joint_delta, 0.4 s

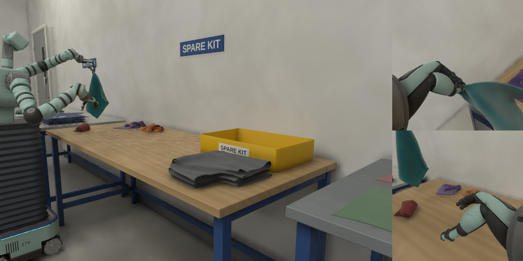R joints -1 51 26 121 110 -85 49, 404 -339 200, 4 64 -77, 100 2 7, 70, tips 12 -2 105, 18 81 105, 4 81 105. L joints 109 49 -66 87 82 -91 90, 630 75 457, 40 -1 -92, -92 3 -40, 0, tips 13 -35 104, 18 -41 105, 4 -41 106. Torso joints 254. Base. Camera -340 -2166 349, 67 73 -16, 73 -68 0

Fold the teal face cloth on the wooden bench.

R501500499499499500501500t500500499i500500500m500500500 L545507503526544432554500t504471485i497518490m500512493 B500500500
